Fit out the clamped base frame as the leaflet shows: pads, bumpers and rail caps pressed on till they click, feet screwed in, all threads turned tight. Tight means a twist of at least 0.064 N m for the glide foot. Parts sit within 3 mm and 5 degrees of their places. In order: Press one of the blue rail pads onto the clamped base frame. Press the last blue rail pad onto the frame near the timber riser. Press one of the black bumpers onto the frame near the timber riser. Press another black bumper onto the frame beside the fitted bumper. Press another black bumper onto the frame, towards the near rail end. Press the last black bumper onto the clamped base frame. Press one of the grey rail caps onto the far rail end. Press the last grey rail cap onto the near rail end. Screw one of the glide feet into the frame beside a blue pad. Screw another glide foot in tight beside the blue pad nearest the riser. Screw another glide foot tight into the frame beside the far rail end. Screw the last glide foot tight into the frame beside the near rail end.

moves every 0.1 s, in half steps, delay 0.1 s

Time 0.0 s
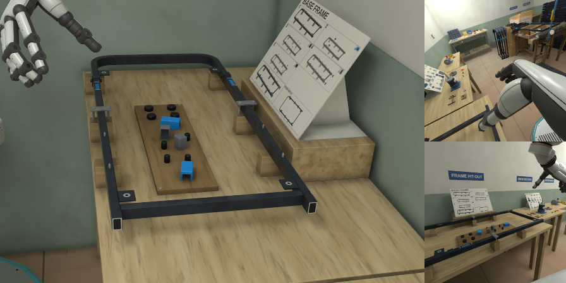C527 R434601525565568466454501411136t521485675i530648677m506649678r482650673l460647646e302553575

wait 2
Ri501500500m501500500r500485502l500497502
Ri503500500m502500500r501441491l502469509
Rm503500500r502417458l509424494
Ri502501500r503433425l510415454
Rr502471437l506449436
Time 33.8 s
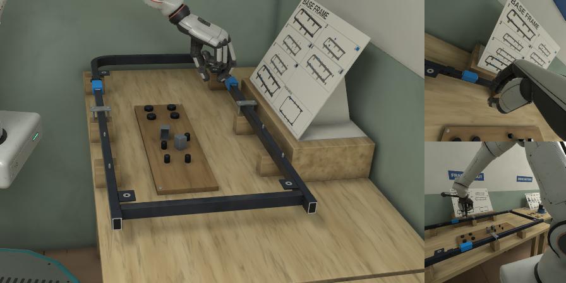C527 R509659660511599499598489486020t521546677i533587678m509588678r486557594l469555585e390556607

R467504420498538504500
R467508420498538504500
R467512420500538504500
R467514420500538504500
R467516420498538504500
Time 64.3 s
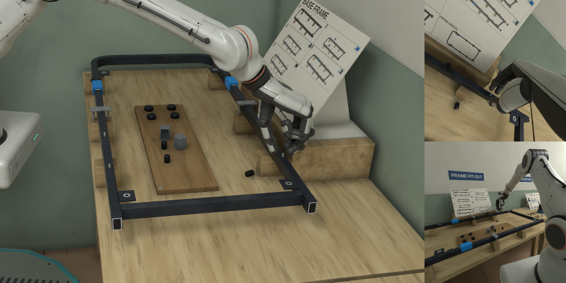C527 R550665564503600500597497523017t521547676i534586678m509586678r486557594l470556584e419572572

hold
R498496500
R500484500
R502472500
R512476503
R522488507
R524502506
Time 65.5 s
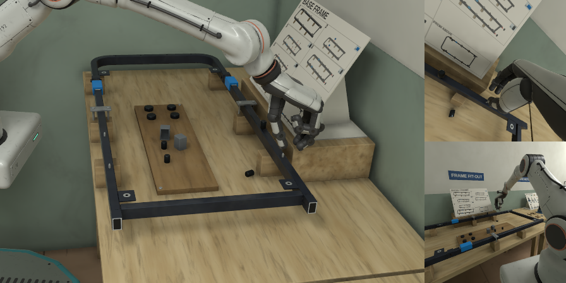C527 R555662565503600499597497523017t521547676i534586678m509586678r486557594l469555584e422576572

R496510500
R496522500
R498528500
R498528500
R498530498
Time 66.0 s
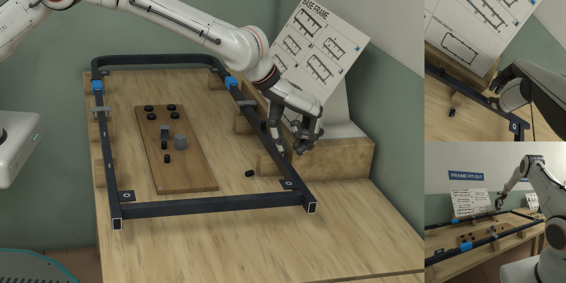C527 R555666565503600500597497523017t521547676i534586678m509586678r486557594l469555585e423577572

R498540498
R498542500t500499501
hold
Rt499497502
hold
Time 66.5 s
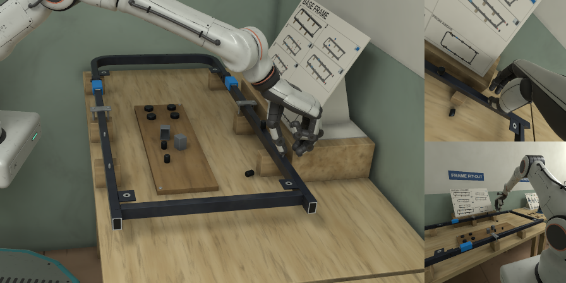C527 R555666565503600499597497522016t522549675i534586678m509586678r486557594l469555584e424577572

hold
R500546500t499496502
R500552500
R498556500t499496502
R498560500t499495502
hold
Rt499494502
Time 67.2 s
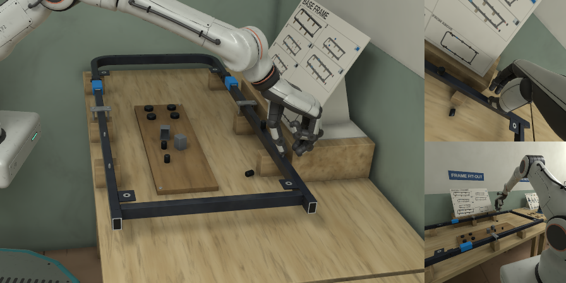C527 R555666565503600499597497522015t522549676i534586678m509586678r486557594l469555584e424578572

Rt499493502
hold
R500558500t499492503
R500542502
R500522502t498491503
R500500502
R496478500
R484468497
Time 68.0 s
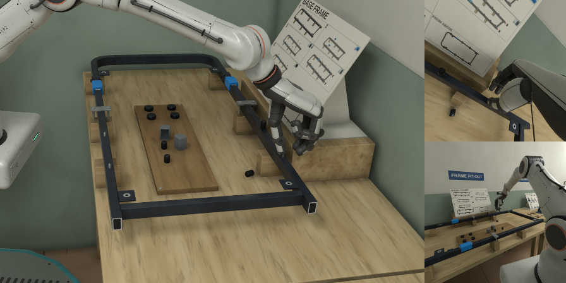C527 R555665565502600499597498523022t520542678i534586678m509586678r486557594l469555585e424578572

R472470494t501502499
R472496494t501505498
R478516495t501506498
R488526497
R496524498
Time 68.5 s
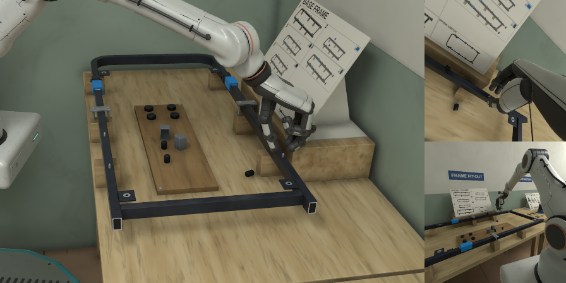C527 R550664564504600499597497523019t521546677i534586678m509586678r486557594l469555584e418572572

R498514500
R498504500
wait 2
Rt500502500i500497500m500497500
Rt500505500i500495500m500495500
Ri500495500m500495500
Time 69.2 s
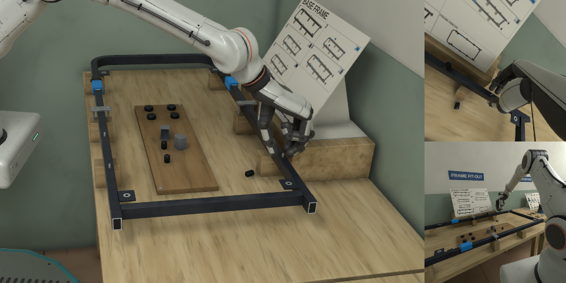C527 R550666564503600500597497523017t521547677i534585678m509585678r486557594l469555584e419573572

Rt500505500i500495500m500495500
Rt500504500i500495500m500495500
Rt500504500i500494500m500495500
Rt500505500i500495500m500495500
Rt500505500
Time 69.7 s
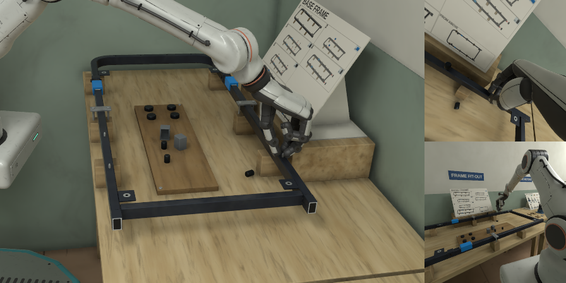C527 R550666564503600500597497523002t521554677i534578678m509578678r486557594l469555584e419573572

Rt500501499m500499499
Rt500505498i499496499m499497499r500500498l501500499
Rt501509497i499494498m499495498r500500496l501501496
Rt501512497i498494498m499494498r500500496
Rt501504499i499498499m500498499r500500496l501501496
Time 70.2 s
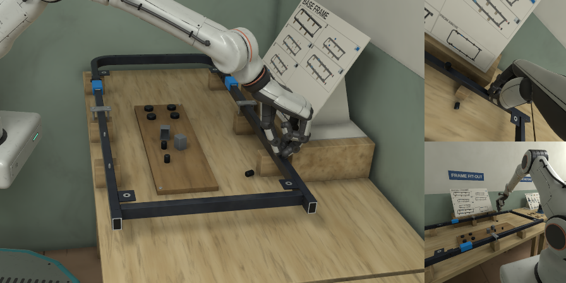C527 R550666564503600500597497523000t521559676i534572678m508573677r486557592l470556583e419573572

Rt500502500i500499500m500499500r500500496l501501497
Ri500499499r500500496l500501497
Rr500501497l500501498
R498494500t501502499l500500499
R498490500r499501501l500499501
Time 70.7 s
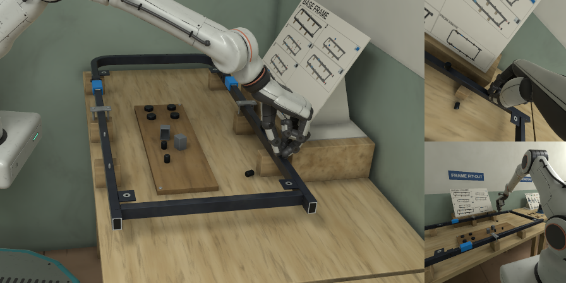C527 R550666564503600500597497523000t521559677i534573678m508573678r486557586l470557578e419573572

Rt500503499
Rt500503499r500501500
Rl501500500
hold
R498496500
R498486500
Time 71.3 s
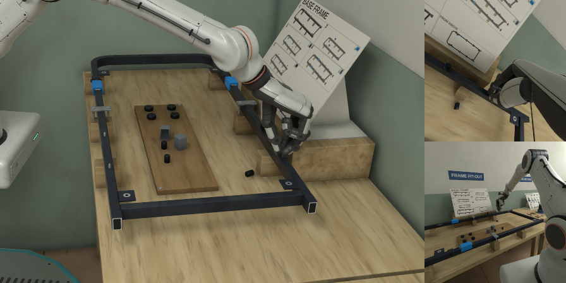C527 R550665564503600500597497523000t521559676i534573678m508573678r486559586l470557578e419573572

R498476498
R498472498
R498478500
R498488500
R498494500
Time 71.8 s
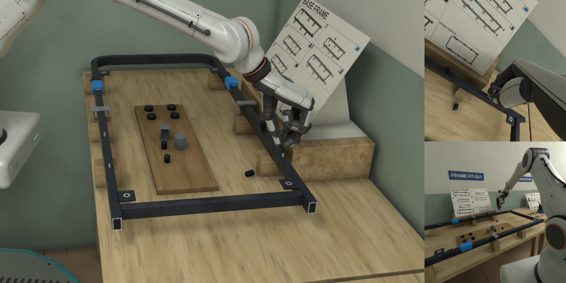C527 R550660564503600499597497523000t521559676i534573678m508573678r486559586l470557578e418572572

hold
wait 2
Rt500495502i501510503m500498498
Rt500476505i500533506m498485478r499500501
Rt497446503i494557503m498481451r499500503l500500502
Rt501448500i490555497m499492440r499501504l501499503
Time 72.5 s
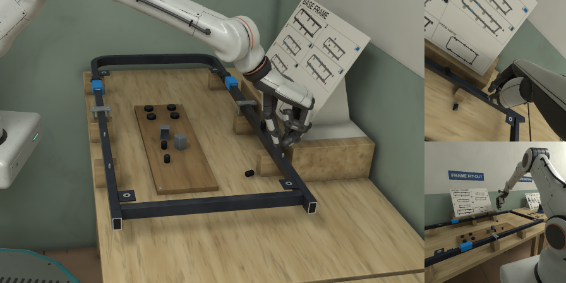C527 R550660564503600499597497523000t521555678i534580680m508571676r486559586l470557578e418571572

Rt502457495i492534494m502505456r500501504l501499506
Rt502473494i493519494m502505483r500500503l501499504
Rm501503495r500499502
Rt499493498m501502497r500499501l500500501
Rr500499501
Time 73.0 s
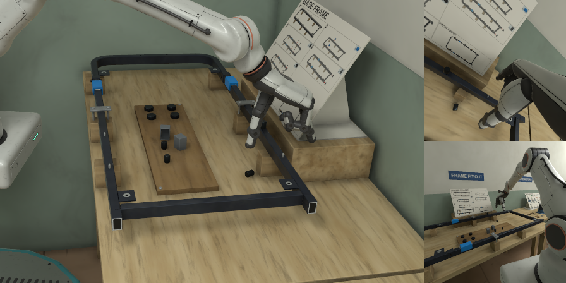C527 R550660564503600500597497523093t522486675i522642678m508560608r486559592l470555584e418571572

Rr500499501
Rr500499501
Rt500508502i499500500
Rt500514502i499494500
Rt500517501i500490500
Rt500512500i500490500
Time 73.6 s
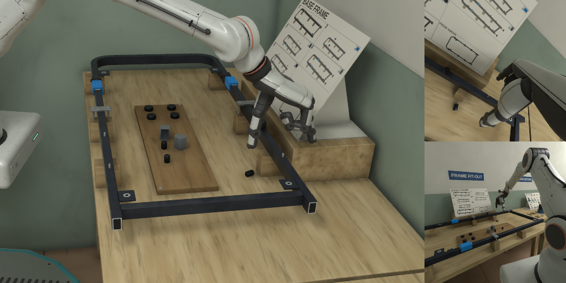C527 R550660564503600500597497523083t521495677i521638679m509562605r486557593l470555585e418571572

Rt500510500i500490500
Rt500512500i500489500
Rt500512500i500490500
Rt500511500i500490500
Rt500509498i500489497
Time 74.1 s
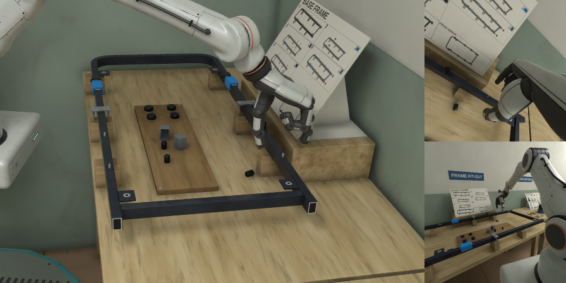C527 R550660564503600500597497523055t521514677i521621678m509562605r486557593l470555585e418571572

Rt500509492i500489491
Rt500510484i501489482
Ri502489482
Rt500503491i502490489
Rt502506492i502490496
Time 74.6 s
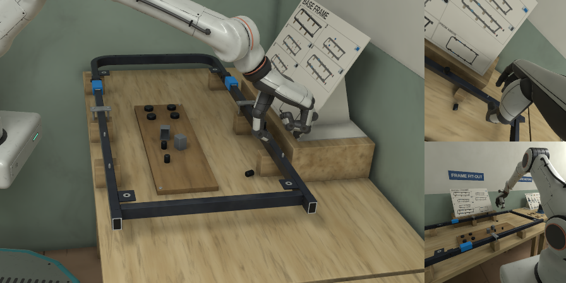C527 R550660564503600500597497523030t522529661i523600658m509562605r486557593l470555585e418571572

Rt503511494i501494499
Rt502510497i501495500
Rt501507499
Rt499495500i500497499
Rt499498499i500496499m500500498r500500498l501500498
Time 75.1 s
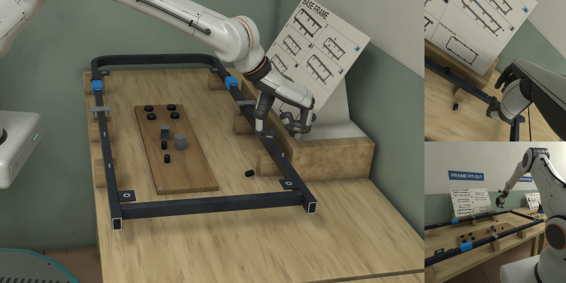C527 R550660564503600500597497523014t524541655i525591657m509562605r486557593l470555585e418571572

Rt500502500i499500500m499500500r500500501l501500500
Rt501503500i500499500m499500500r500500501
Rt501504500i500502500m500500501l500500501
Ri500501500
Rm500500501
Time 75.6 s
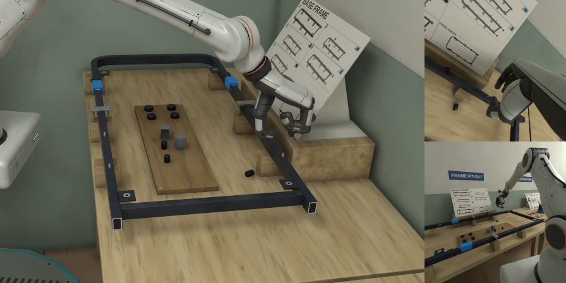C527 R550660564503600500597497523014t524541655i525590656m508562605r486557594l470555585e418571572

hold
hold
R490502505506512498500
R483506509510526497500
R475510514514536499500
R471512516518544499500
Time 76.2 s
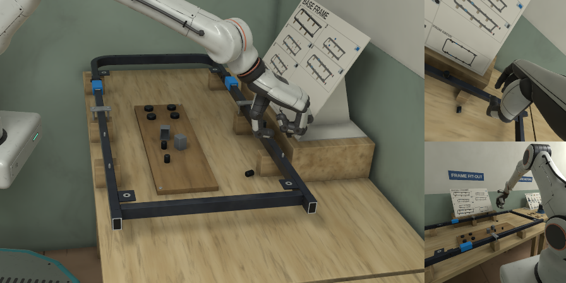C527 R548661565505600504599495509012t525543654i525591656m509561605r486557594l470555585e415569573

R469514516518546497500
R471512516516544497500
R473512516514538497500
R475512514512534497500
R479512511510530497500
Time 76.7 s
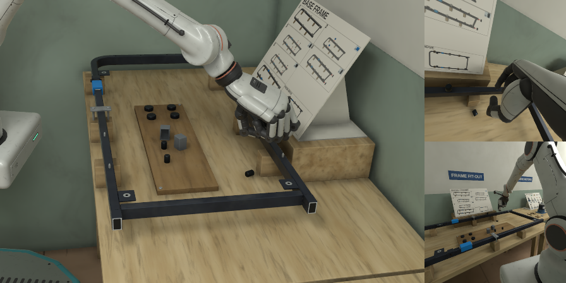C527 R541665571512598518595494468012t525543654i525591656m509561605r486557594l470555585e407562578

R481510511510528499500
R481510511510526499500
R481510511508526497500
R481510511508524495500
R481512509508524495500
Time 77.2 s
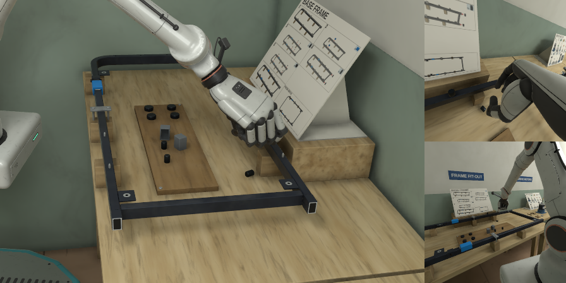C527 R536668574520595522583495445012t525543654i525591656m509561605r486557594l470555585e403559581

R483512509508524495500
R483512511508526495500
R481514511508528495500
R481516511508526493500
R481516511508526493500
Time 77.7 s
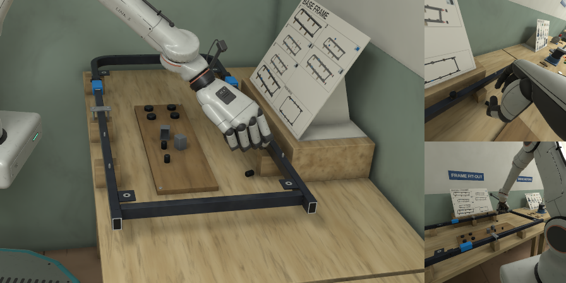C527 R532672577531592523567496426012t525543654i525591656m509561605r486557594l470555585e400558584

R481520513510530493500
R479538517509534491500
R483550519509534491500
R493548512508522493500
R500534506
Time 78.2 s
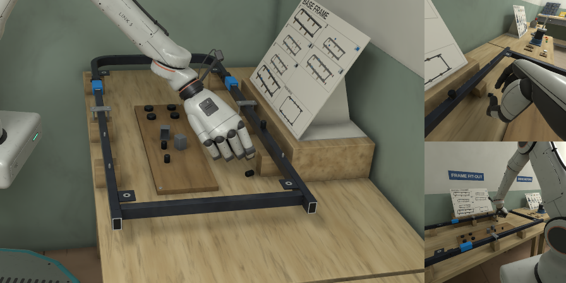C527 R528681581544588520543499410012t525543654i525591656m509561605r486557594l470555585e403559589

R500518500500502500500
R498504500
hold
R498498498
hold
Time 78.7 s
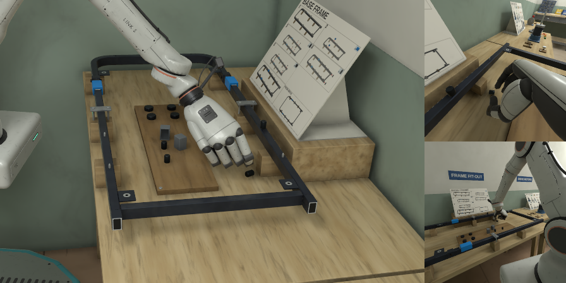C527 R529685582545587520542499409012t525543654i525591656m509561605r486557594l470555585e406561590

hold
hold
R507508490500502500500
R517518483
R519526483500502500500
R515528489
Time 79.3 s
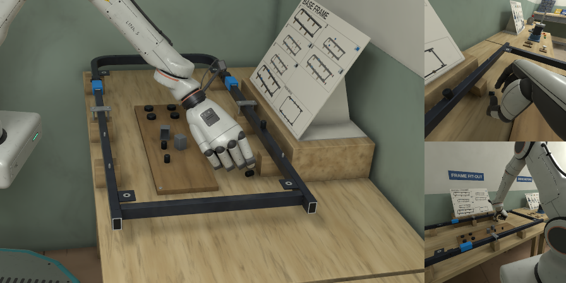C527 R530686580545587519541499409012t525543654i525591656m509561605r486557594l470555585e409563589

R512528497500502498500
R506528502
R502524502
R500516500
R500506500
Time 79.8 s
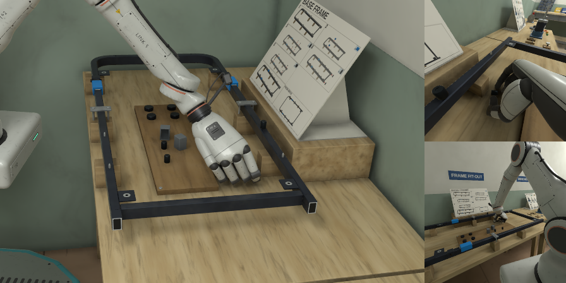C527 R534695579545587519540499408012t525543654i525591656m509561605r486557594l470555585e415568589

Rt499499501
hold
Ri499500501
Rt500501501i500498501
R498502500t499504501i500496501
R498500500i501496500
Rt499504500i500495500
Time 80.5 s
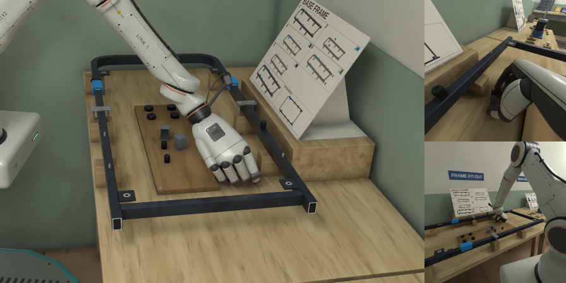C527 R534695579545587519540499408010t525544655i525589657m509561605r486557594l470555585e415568589

Ri500495500
Rt499503500i500495500
Rt500503500i501495500
Rt500503500i501495500
Rt500499499i500499499
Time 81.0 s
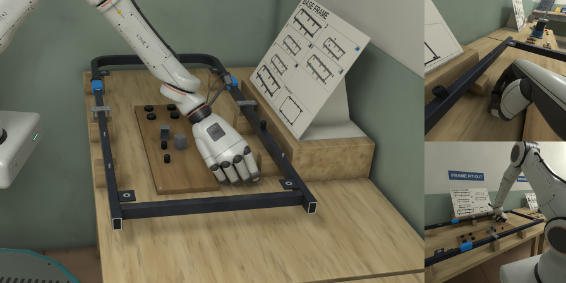C527 R534695579545587519540499408003t525548655i525583657m509561605r486557594l470555585e415568590

Rt500502499i500498498m500501498r500500498l500500499
Rt500504498i500496497m500500495r500500496l501500496
Rt500505498i501495498r500500496l501501496
Rt500506498i501495498m500500495r500500496l502501496
Rt500505499i501496499m500500496r500500496l501501496
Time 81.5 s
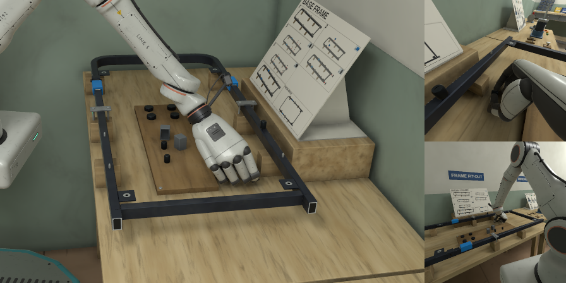C527 R534695579545587519540499408001t525548654i526581656m509562601r486557590l470556581e415568590

Ri500497499m500500496r500501496
Ri500496499m500500496r500501496l500501497
R498494498t500506498m500500496r500501496l500501497
R498490498m500500496r500501496l500501497
R500488500i501495498m500500496r500501496l500501497
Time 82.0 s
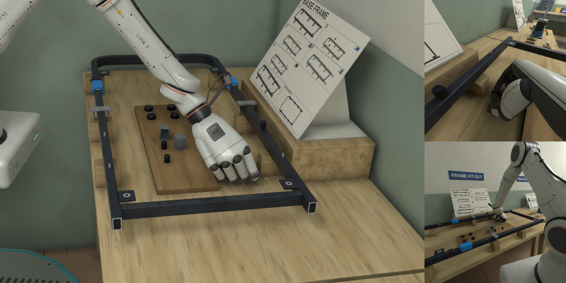C527 R534695579545587519540499408001t525549654i526581656m509562594r486558584l470557576e415568590

R500490500t500503499i501497499m500501497r499502498l500501498
R498492500t499502499m500501500r499502500l500501500
R498494500m500501502r499501502l501500502
Ri500497499m500500503l501499502
Rt501503499m500500503r500499502l501499502
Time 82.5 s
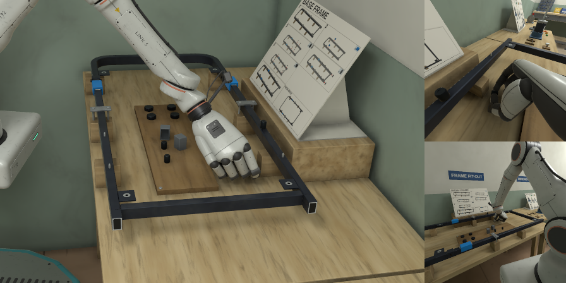C527 R534693579545587519540499408001t524549655i526581657m509563591r486560582l469559574e414567589

R498498498
hold
hold
hold
R494478498
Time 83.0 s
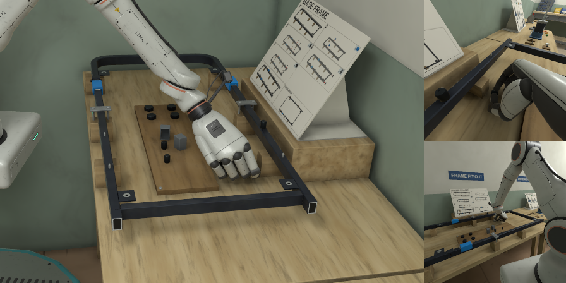C527 R534693579545587519540499408001t525549655i526581657m509563594r486559584l469558576e414567589

R488456495500500502500
R479436491495496508500
R471430488489492517500
R469446490486488525500t500504498
R469468492482486531500i501496498m500500498r500501498l500500499
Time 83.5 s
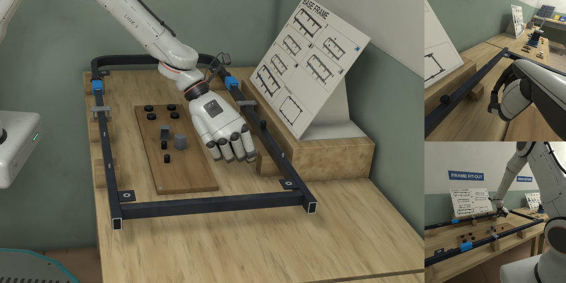C527 R529680577538591515543497410001t525549655i526581657m509563594r486559584l469558576e405561589

R472478494480484533500t500505498i501495498m500501497r500501497l500501498
R468482494477480540500t501506498i501494497m500501497r500501497l500501497
R462486494471478546500m500501497r500501497
R458490495467476548500t501507497
R455494493463476548500
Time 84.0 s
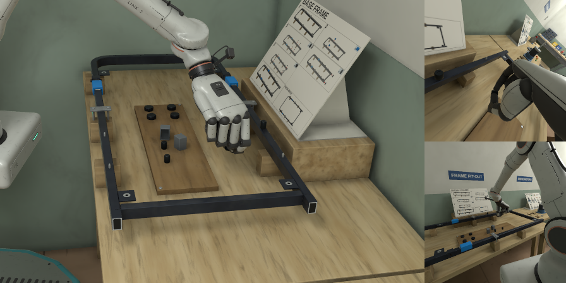C527 R518675574501600496560496420001t525550655i526580657m509564590r486560580l469559573e403560590

R456498495459476547500
R454504495457476545500
R454508495457476543500
R454512495457476541500
R456528495460478537500
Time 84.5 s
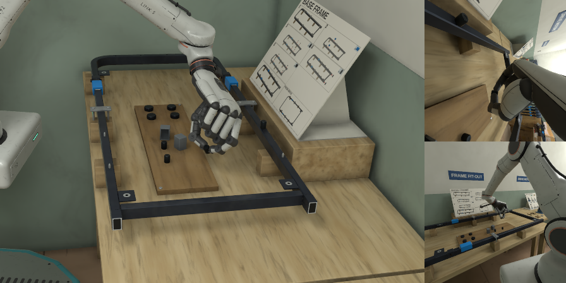C527 R505674570469586460576497435001t525550654i526580657m509564589r486560580l469559573e409564596

R464546494466482530500
R476550496477490520500
R488544497491496509500
R498524498498498502500
R498508498t500505498i501495498r499501499l500501499
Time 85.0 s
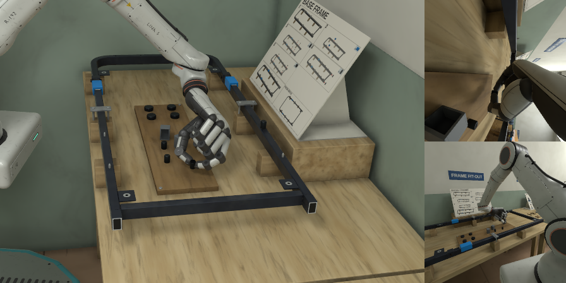C527 R497685568459564435584500446001t525550654i526580657m509564589r486560580l469559573e417571602

R498500500t500504499i500497499l501500500
Rt500503499m500499502r500500502l501499501
Rm500499503r500499503l501499503
R500498498m500499504r500499503l501499503
Rr500499502
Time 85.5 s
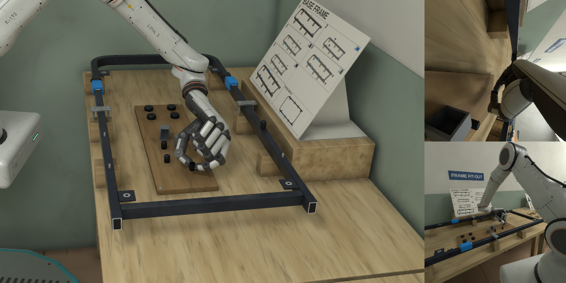C527 R497685568459564435585500447001t525550655i526580657m509563592r486560582l469558574e417572602

hold
hold
R498510498
R498522498
R498522498
R498514498
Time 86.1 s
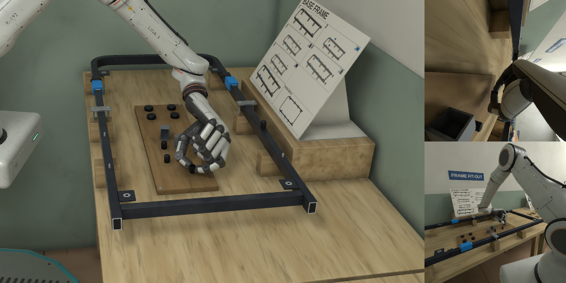C527 R497687568459564435585500447001t525550655i526580657m509563593r486559583l469558576e418573603

hold
Rm500500501l501500501
Rt501505498m500501500l501500500
Ri501496498m500501498r500501498l500501498
Rt501504498l500501498
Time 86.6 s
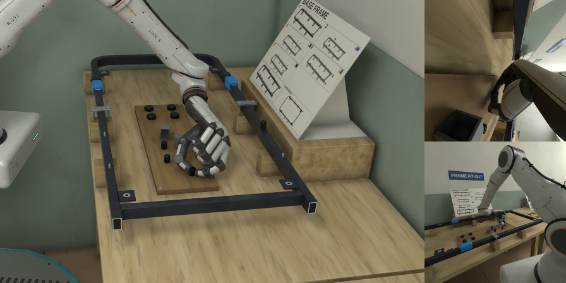C527 R497689569459564435585500447001t524549654i526580657m509563594r486559583l469558576e419574603

Rt500501500i500499500m500499500r500500499l500500501
Rt500499500i500501500m500499502r500499502
R496498496t500499500i500502500
Rt500498500i499502500r500500501
R498498498t500497500i499503500
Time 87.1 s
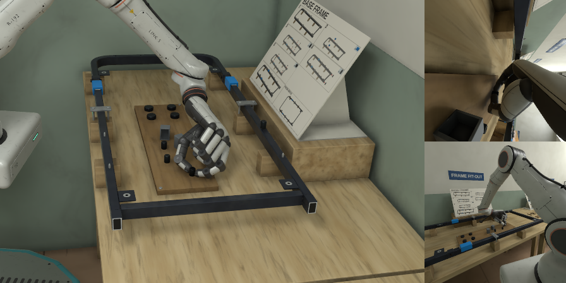C527 R497690568459564435585500447002t524548654i526581657m509562594r486559584l469558576e419574603

Rt500495500i499507500m500500502r500500501l501499501
Rt500494500i499508500m500500503r500498504l500500502
Rt500497500m500500503r500498507l500499502
Rm500500508r500499507l500500502
Rm500500508l500500502
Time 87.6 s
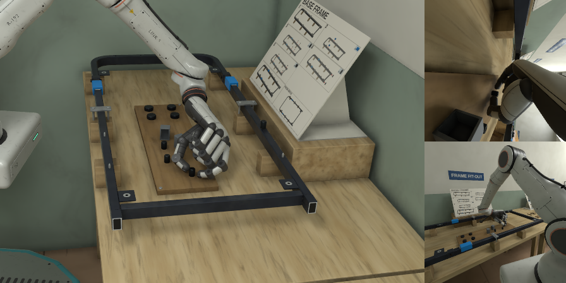C527 R497690568459564435585500447013t524542654i525590657m509562597r486557588l469557578e419574603

Rm500500503r500500503l501500502
Rm500500503l501500502
R500496500l500500502
R502486504l500500502
R505476508l500500502
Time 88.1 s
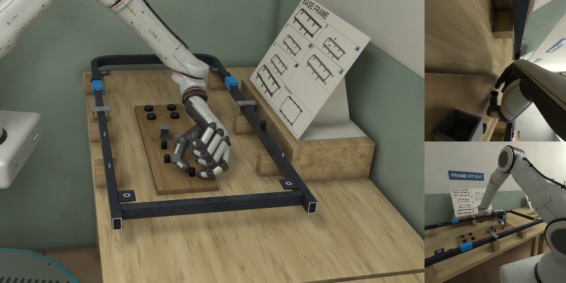C527 R497689568459564435585500447013t524542654i524591657m509562605r486557593l469557582e419574603

R505470510l501499502
R505468510
R505472510
R505478508l500499501
R502486504
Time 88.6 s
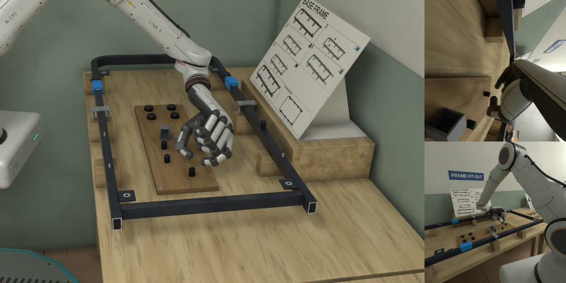C527 R499682571459565435585500447013t524542654i524591657m509562605r486557593l470556584e417572603

hold
R498498500
Rl501500500
hold
R498498498
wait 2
R498476498
R498456498
